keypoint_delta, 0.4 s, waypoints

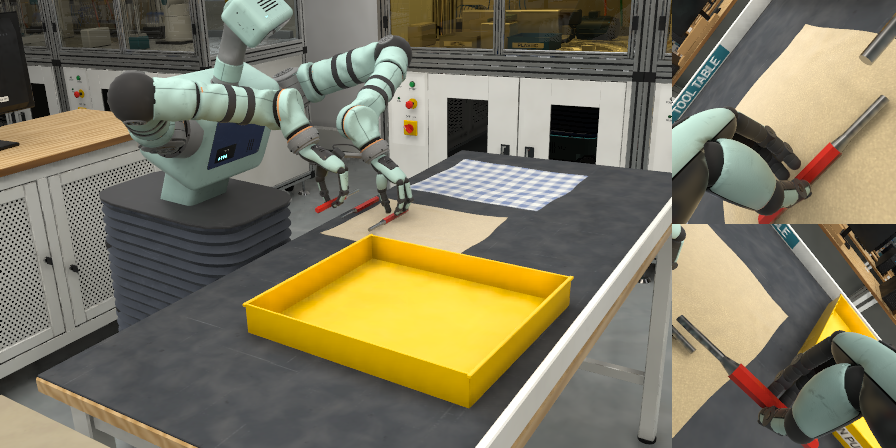R -28 448 1380, 0 100 0, 84 0 -55, 9, tips 12 27 104, 17 48 105, 3 48 105. L 97 515 1507, 0 100 0, -79 0 61, 10, tips 14 -28 105, 18 -51 105, 4 -51 104. Base. Camera 1289, -2 34 94, 100 5 0

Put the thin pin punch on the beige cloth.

R500500500507500495492500504t502515495i500491496m501494497 L491446512486500512514500490t499509500i500491500m500491501
